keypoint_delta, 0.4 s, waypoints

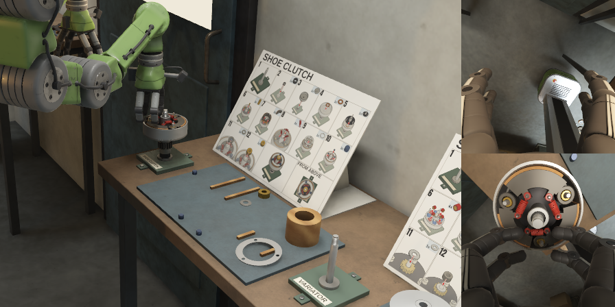R -168 647 1529, 0 100 0, -4 0 -100, 35, tips 19 -26 131, 18 26 131, -18 25 130, -18 -25 131. L -403 594 1815, 0 100 0, 82 0 -58, 126, tips 18 74 147, 18 -74 147, -18 -74 147, -18 74 147. Base. Camera 762, 2 43 90, 100 -5 0

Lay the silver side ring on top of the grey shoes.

R510464481504501488498501512t500506500i500495500m500495501r500505500 L500500500 B500500500
